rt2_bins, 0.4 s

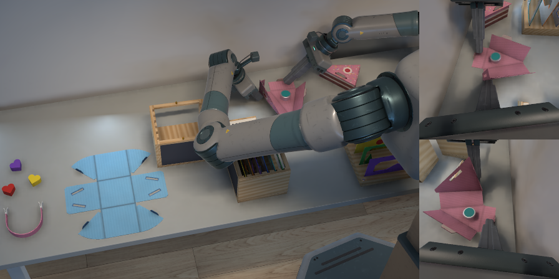R 644 44 18, 14 59 -79, 97 -23 0, 0. L 617 173 24, 3 -53 -85, -100 -6 0, 0. Base. Camera -622 918 1658, 55 -26 -79, -41 -91 0

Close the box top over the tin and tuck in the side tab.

0 128 128 128 128 128 128 255 129 117 139 97 125 128 255 128 128 128
